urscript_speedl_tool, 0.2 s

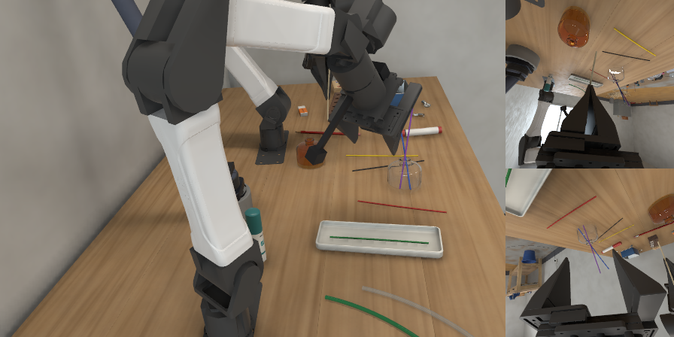R 169 338 697, 42 77 48, -71 -6 71, 75. L 125 319 929, 3 79 -61, 100 -1 4, 2. Camera 1276, -6 46 89, 99 13 0

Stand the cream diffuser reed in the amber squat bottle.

speedl(in_tool([0.020, -0.002, -0.079, 0.01, 0.31, 0.00]), a=5) # right
rq_move(1) # right
speedl(in_tool([-0.071, -0.155, 0.016, 0.19, -0.30, 0.21]), a=5) # left
rq_move(255) # left
